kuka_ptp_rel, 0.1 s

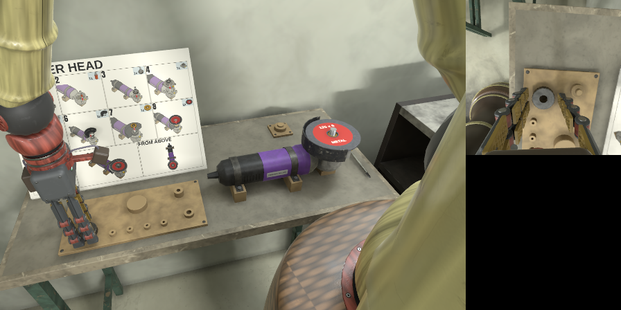R joints -42 27 38 84 0 31 -44, 455 390 835, 0 0 -100, 100 -6 0, 52. Torso joints 262. Camera -31 256 1345, 71 -29 -64, -39 -92 -2

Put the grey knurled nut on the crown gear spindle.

PTP_REL {A1 -0.06, A2 -0.04, A3 0.02, A4 0.03, A5 0.00, A6 -0.02, A7 0.06}
